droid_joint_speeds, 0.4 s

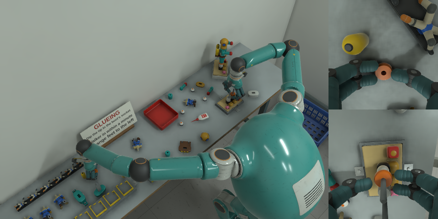R joints 106 81 -63 132 -81 92 77, 398 -205 68, 0 -2 -100, -100 1 0, 30, tips 0 -24 130, 12 24 131, -12 21 130. L joints 110 88 -101 52 -65 75 -59, 548 604 2, 1 0 -100, 71 -70 1, 18, tips 0 20 129, 12 -15 131, -12 -16 131. Torso joints 338. Base. Camera -266 797 1475, 47 -38 -80, -65 -76 -3

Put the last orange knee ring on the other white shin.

[0.00, 0.00, 0.00, 0.00, 0.00, 0.00, 0.00, 0.77, 0.000, 0.000, 0.000, 0.000, 0.000, 0.000, 0.000, 0.000, 0.000, 0.03, 0.01, 0.01, 0.01, -0.02, 0.03, 0.01, 0.98, 0.000, 0.000, 0.000, 0.000, 0.000, 0.000, 0.000, 0.002, -0.002, 0.000, 0.000, 0.000, 0.000]
